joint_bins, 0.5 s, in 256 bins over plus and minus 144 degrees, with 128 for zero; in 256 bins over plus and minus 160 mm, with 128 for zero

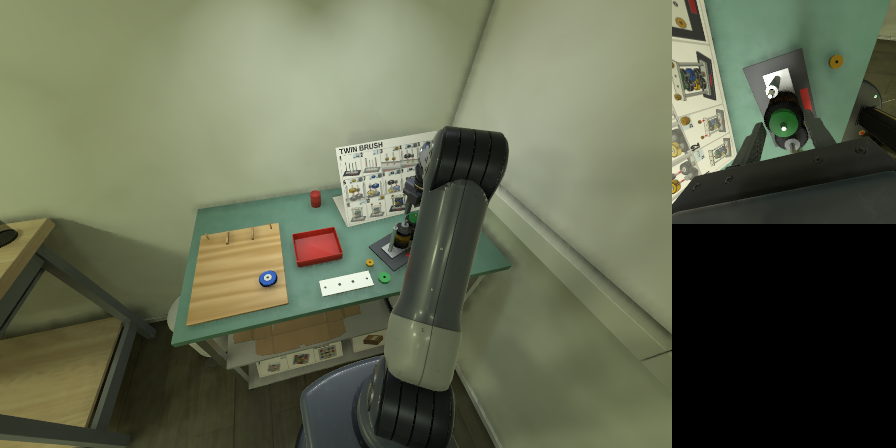R joints 32 47 66 0 67 39, 523 -288 960, 0 0 -100, -94 -33 0, 56. Torso joints 516. Base. Head -16 46. Camera 19 130 1543, 67 -19 -72, -28 -96 0

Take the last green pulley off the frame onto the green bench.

128 128 128 128 128 128 70 128 128 128 128 128 128
